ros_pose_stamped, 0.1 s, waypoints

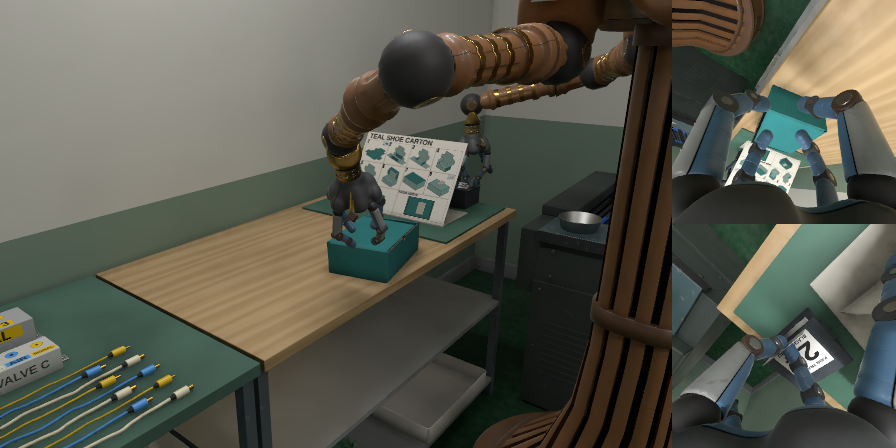R 677 -392 107, -10 -1 -99, 98 15 -10, 0, tips 0 -7 178, 145 0 159, 0 11 179, -143 0 161. L 445 419 170, 13 -38 -92, 3 93 -38, 59, tips 0 40 179, 39 0 179, 0 -39 179, -39 0 179. Base. Camera -473 1322 642, 71 -63 -33, -67 -75 -1
right_pose: {position: {x: 0.6775, y: -0.3916, z: 0.1074}, orientation: {x: -0.650, y: -0.758, z: 0.039, w: 0.035}}
right_gripper: {position: 0.0000}
right_thumb: {thumb_x: 0.0000, thumb_y: -0.0066, thumb_z: 0.1782}
right_index: {index_x: 0.1447, index_y: 0.0001, index_z: 0.1586}
right_middle: {middle_x: -0.0002, middle_y: 0.0107, middle_z: 0.1793}
right_ring: {ring_x: -0.1426, ring_y: 0.0000, ring_z: 0.1606}
left_pose: {position: {x: 0.4446, y: 0.4187, z: 0.1700}, orientation: {x: 0.001, y: 0.979, z: -0.193, w: 0.069}}
left_gripper: {position: 0.0593}
left_thumb: {thumb_x: 0.0000, thumb_y: 0.0395, thumb_z: 0.1787}
left_index: {index_x: 0.0393, index_y: 0.0002, index_z: 0.1786}
left_middle: {middle_x: -0.0004, middle_y: -0.0394, middle_z: 0.1790}
left_ring: {ring_x: -0.0393, ring_y: 0.0003, ring_z: 0.1786}
base: {forward: 0.0000, left: 0.0000, turn_left: 0.000}

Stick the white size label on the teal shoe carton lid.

right_pose: {position: {x: 0.6775, y: -0.3916, z: 0.1274}, orientation: {x: -0.650, y: -0.758, z: 0.039, w: 0.036}}
right_thumb: {thumb_x: 0.0000, thumb_y: 0.0054, thumb_z: 0.1702}
right_index: {index_x: 0.1299, index_y: 0.0001, index_z: 0.1688}
right_middle: {middle_x: -0.0002, middle_y: -0.0096, middle_z: 0.1661}
right_ring: {ring_x: -0.1303, ring_y: 0.0000, ring_z: 0.1693}
left_pose: {position: {x: 0.4444, y: 0.4188, z: 0.1700}, orientation: {x: -0.002, y: 0.979, z: -0.192, w: 0.070}}
left_gripper: {position: 0.0592}
left_thumb: {thumb_x: 0.0000, thumb_y: 0.0389, thumb_z: 0.1786}
left_index: {index_x: 0.0394, index_y: 0.0002, index_z: 0.1785}
left_middle: {middle_x: -0.0004, middle_y: -0.0386, middle_z: 0.1789}
left_ring: {ring_x: -0.0391, ring_y: 0.0003, ring_z: 0.1786}
base: {forward: -0.0001, left: 0.0000, turn_left: -0.001}
